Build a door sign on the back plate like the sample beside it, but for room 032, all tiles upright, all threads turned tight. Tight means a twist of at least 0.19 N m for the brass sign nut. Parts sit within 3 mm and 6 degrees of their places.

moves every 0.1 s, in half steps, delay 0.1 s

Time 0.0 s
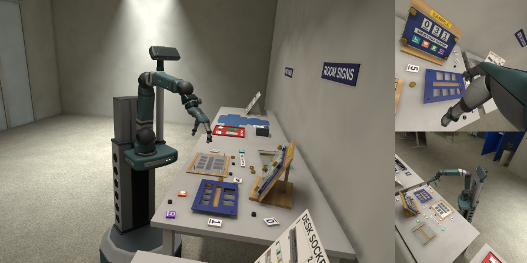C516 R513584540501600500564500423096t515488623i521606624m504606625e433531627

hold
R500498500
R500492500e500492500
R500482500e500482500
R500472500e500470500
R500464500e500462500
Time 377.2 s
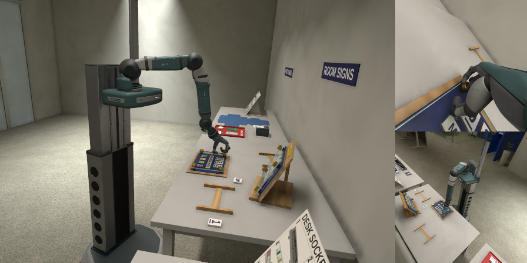C516 R547639630501600499598500522021t516521607i520571607m506543575e499501615

R510500471i494502501
R514498468504508501500i493502501
R517498467504510501500
R519500465i492503501
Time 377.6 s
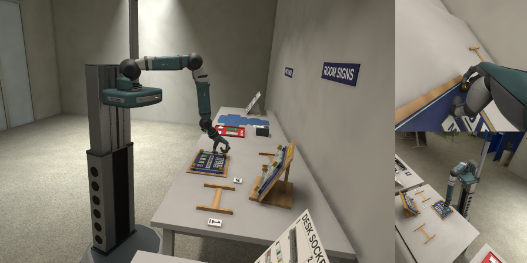C516 R548639630500600499598500522020t516521606i520570607m506543575e499501615

Rt500501500i491505501
hold
R515498462i491507501
Rt501500500i491508501
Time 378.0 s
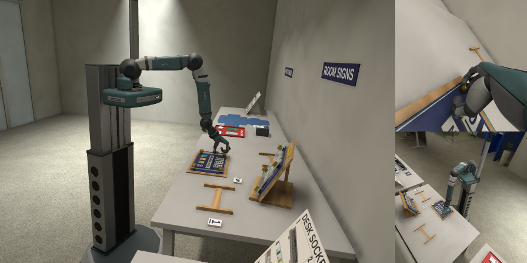C516 R548640631500600498598500522019t516522606i519568606m506543575e499502615

Ri491509502
R516498458506512499500t501499500i490510502
R518498457t501499501i490510502
R501500484502500500500t501500501i489510502 B500500500
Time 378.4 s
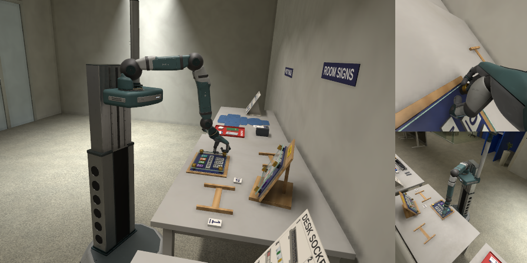C516 R548640631500600498598500521019t516522606i518568606m506543575e499501615

R501500482i489511502
Rt501501501i490509502
Rt500501500
R501508504i492497500
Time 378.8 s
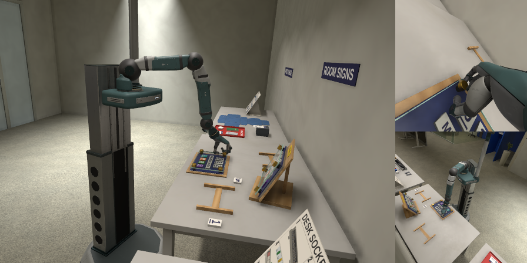C516 R549639628501600499598500522025t517522607i515581609m506543575e500501615

R501508506i493495500
R498508500i494494500
Ri494493499
Ri495492499
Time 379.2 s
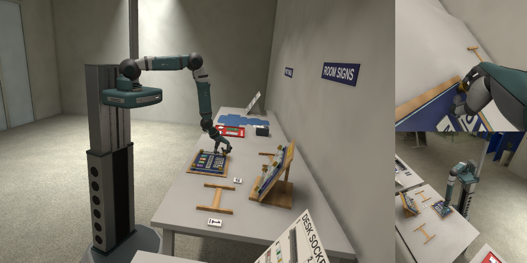C516 R549639629501600500598499521023t517523606i515578609m506543575e499501615

R500508500i496492498
R506510499499502504500i496492498
R510510502i496492498
R504508513500498502500
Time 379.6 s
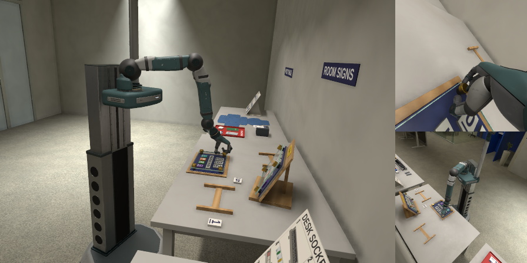C516 R551639630500600500598500521019t517523606i517571607m506543575e499502615

R490506522500494502500
R474506519i495498500
R468504508i495499500
R479504492t500498501i496500500
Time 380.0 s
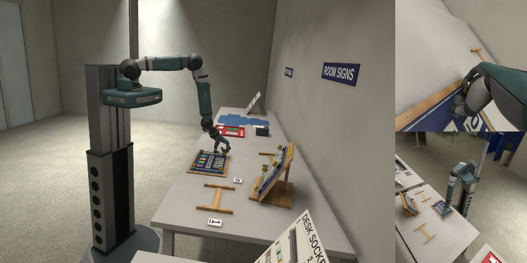C516 R547640633499600500597501523017t517524606i517569608m506543575e499502617

R496504481500504500500i497501499
R504504470500506500500t500497501i498500499
R507504463500508500500
R508504461t500497502
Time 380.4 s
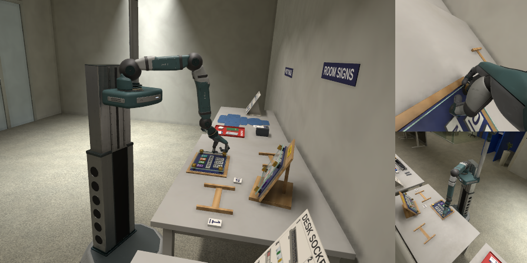C516 R547640632499600499597501523020t517523606i518572608m506543575e499501617

R505504464502508500500
R502504466t499498502
Ri495498500
R503504464t498499502
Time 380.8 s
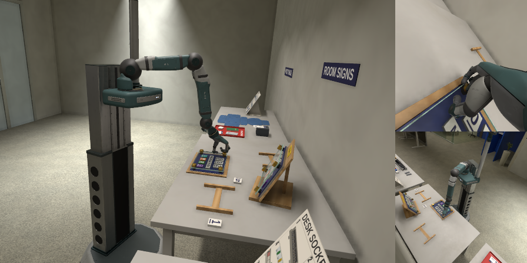C516 R547640632499600498597501523020t518522606i519572608m506543575e499501616

R506504460504510501500i494498500
R508504459506512499500
R510506457506512499500
R513506456t498500501i493499499
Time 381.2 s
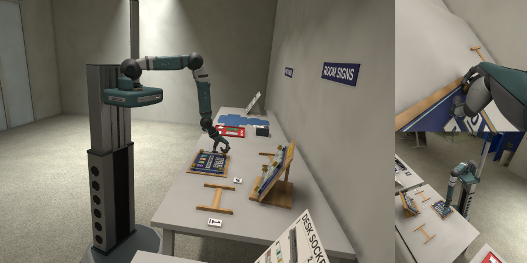C516 R548640632499600499598501521020t516522606i519570608m506543575e499501616

hold
Ri493501499
R502500480502500500500t500500502i493501499 B500500500
R502500480
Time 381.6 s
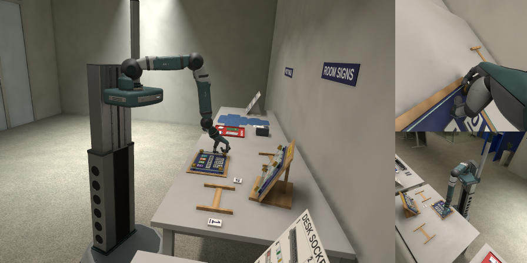C516 R548640633498600498598502522019t515522606i517570607m506543575e499501616

Rt502500501i494501499
Rt501501501
R503506493t501501499i495497499
R505506497502504500500i496495499
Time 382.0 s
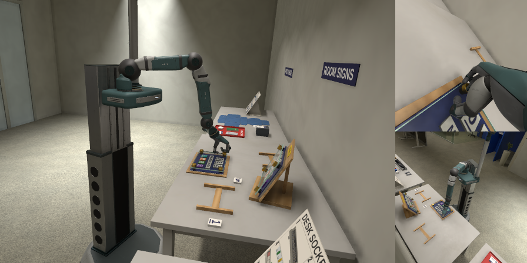C516 R548639631498600499598502522020t516523607i516573607m506543575e499501616

R505506505502500498500t501503498i499498499m500500499
R498504510503500496500t501507498i500496499m500500497
R488504508t501510497i501493498
R486502497m500500497
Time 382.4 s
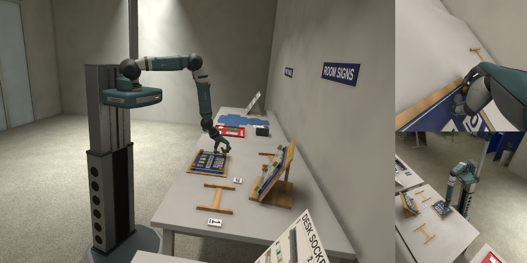C516 R548640632500600500598500522011t517529604i517568606m506543572e499502617

R492502486500502500500t500493502i500503502m500500502
R502500478500504500500
R508500471500506500500t499492502i499505502
R512502468500508500500t499495502i498505502
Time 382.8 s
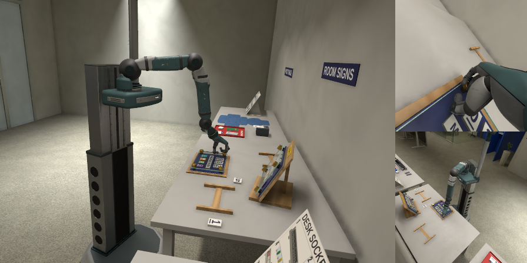C516 R547640631500600500598500521015t517525605i519567606m506543574e499502616

Ri496506502
R509502473t499496502i495507502
R509504473i494508503
R510504471
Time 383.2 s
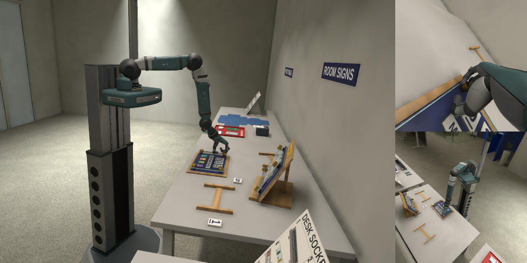C516 R547640630500600499598500522017t517523606i520567606m506543574e499502615

Ri493509503
R512504470504510501500i493510503
R516504468506512501500i492510503
R519504465i491511503
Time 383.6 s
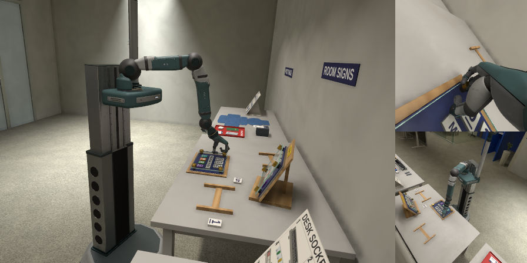C516 R547640630500600499598501522017t516523606i520567607m506543574e499502615

R521504463506512501500i490512503
R523504464t500498502
R504502491502500500500i489514503 B500500500
Rt501499502i488515503
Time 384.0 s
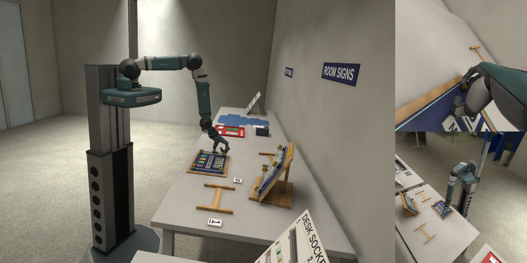C516 R547640631499600498597501523018t516522606i518567607m506543574e499501616

Ri489514502
Ri490513502
Ri490513502
R511504486t502499501i490513502
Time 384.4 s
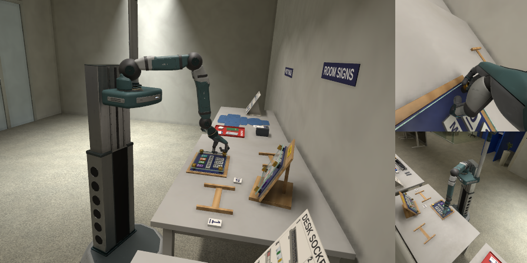C516 R546639631499600498597501524019t516522607i517570607m506543574e499501616

R510504492506508499500
R511502496i490513502
R511502498i490513502
R510504492t501500500
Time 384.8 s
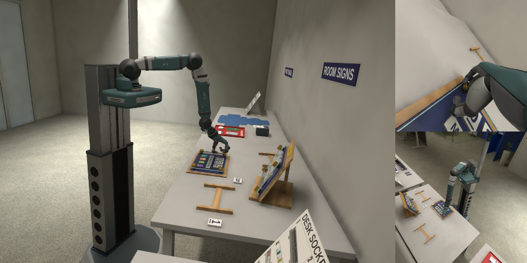C516 R548639631500600501598500521024t518522608i515579609m506543574e499501616

R505506487502504500500t500501499i492503500
R504506478502506500500i493499501
R508506471500508502500t499501499i494496500
R508508469i494494500
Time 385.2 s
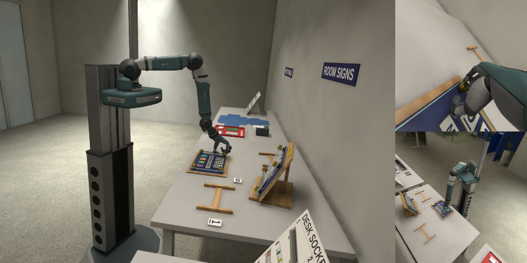C516 R549639628501600501598499518024t517522607i515581609m506543574e499501614

R506508479500504502500i495493500
Ri496493500
Ri496493500
Ri496493499
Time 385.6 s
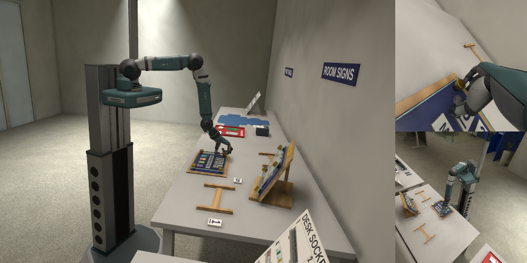C516 R550639626501600501599498516021t517523606i516575609m506543574e500502613

R495506495i496493499
R497506495
R509506494499502504500i497493499
R521506496i497494498
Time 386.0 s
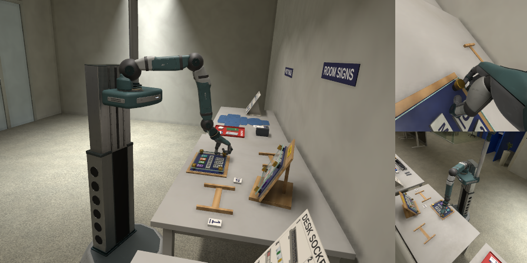C516 R551639626501600501599499516019t517523606i517571608m506543574e500502613

R513504515500496502500i497496499
R495502538500492500500
R477502536500492500500i496500500
R468502518i495501500
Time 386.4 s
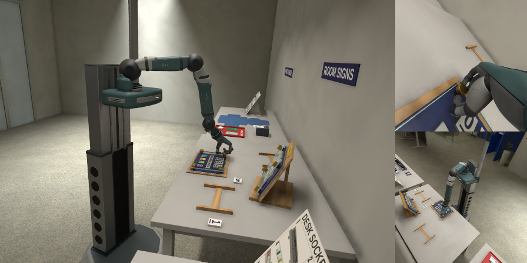C516 R551639631500600501598500519018t517523606i517568607m506543574e499502615

R476502497
R489504484500502500500i496499499
R499504471500506502500
R505504462500508502500
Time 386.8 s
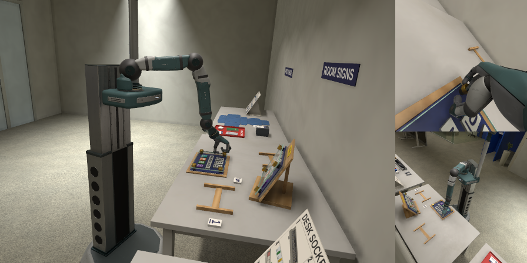C516 R549639631501600501598499520020t517523606i517572608m506543574e499502616

R504504460
R501502462502508500500
R497502463i496496500
hold
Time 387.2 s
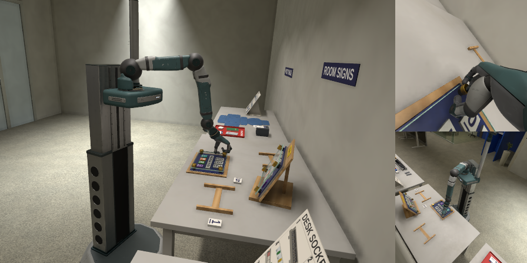C516 R550640630501600500598500519020t517523606i517572607m506543574e499502615

R495502460
R498502457504508501500
R500502455506510501500
R503502454t500501501
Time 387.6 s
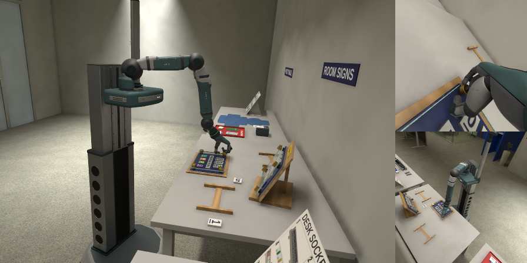C516 R550640630501600500598499518019t517523606i517570607m506543574e500501614

R505502452i496497501
hold
R501504453506508501500i496499501
hold
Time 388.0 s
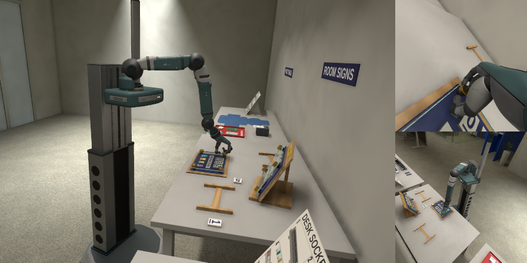C516 R551639630500600500599500517018t517523607i517568607m506543574e500501614

Ri495501501
R500504455
R506504467
R511504486506502501500t500499500i495501501
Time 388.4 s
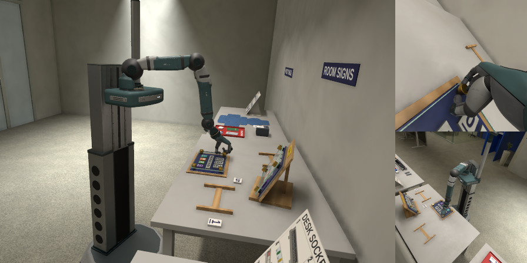C516 R552639627500600501599500515018t517524607i517570608m506543574e500501612

R508504514504496501500i495500500
R501506535
R487506534500496502500i498500499
R471504511500496502500
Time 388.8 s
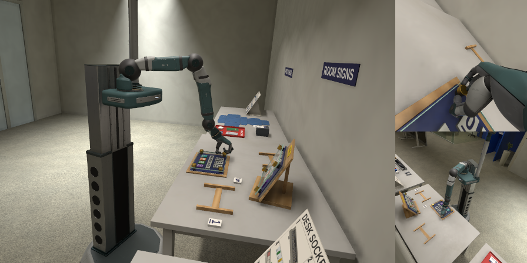C516 R551639632500600502598500517018t517523606i517570608m506543574e499502615

R474502489500500500500i498501500
R490502480500504500500
R504504470500506502500
R506504458500508502500i499497500
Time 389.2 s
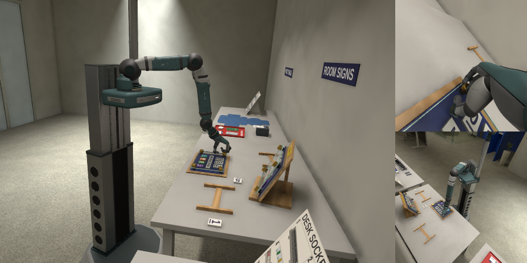C516 R549639631500600502598500518020t517523607i517573608m506543574e499502615

R502504460
R498504467502506500500i498495500
Ri499494499
R494504499i499495499
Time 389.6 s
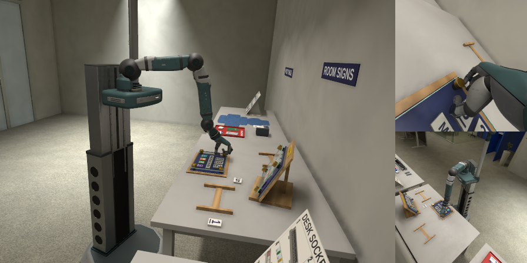C516 R550639625501600503599499514020t517523607i517572608m506543574e500502612

R496504499
R506502499
R514496501500500502500
R514480501t500501500i499497500
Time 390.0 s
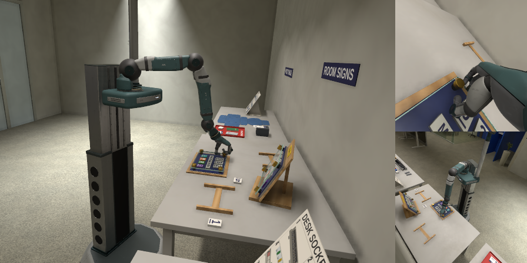C516 R551639626500600503599500514019t517522607i517569607m506543574e500502612

R508466500
R502472498i499501500
R498488498i500502500
hold
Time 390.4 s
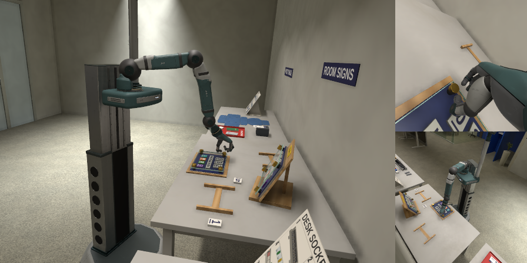C516 R552635626500600502599500514018t517524607i517569608m506543574e499498612

hold
Ri500501500
hold
B501500503
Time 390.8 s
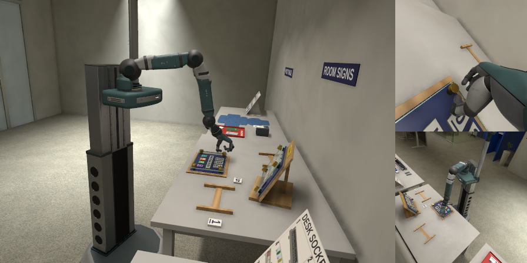C516 R552635626500600502599500514018t517524607i517571608m506543574e499498612

B503500511
B505500525
R502500502 B508500539
B511501551
